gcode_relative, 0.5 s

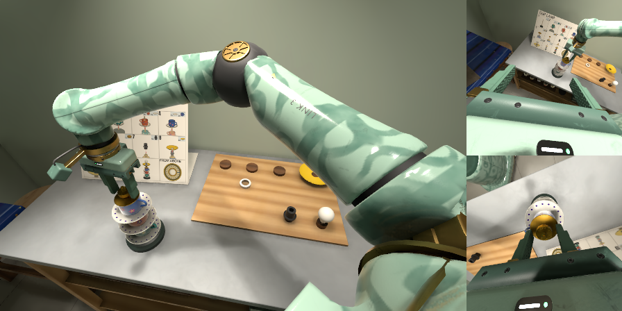R 561 -56 207, -1 1 -100, 80 59 0, 46. L 385 278 469, 70 -48 -53, -56 -83 1, 110. Base. Head -39 40. Camera 135 -53 597, 59 -48 -64, -63 -78 0

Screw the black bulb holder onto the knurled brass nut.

T1 G91 G1 X-1.4 Y-2.2 Z26.4 A0.0 B0.0 C13.0 S48.9
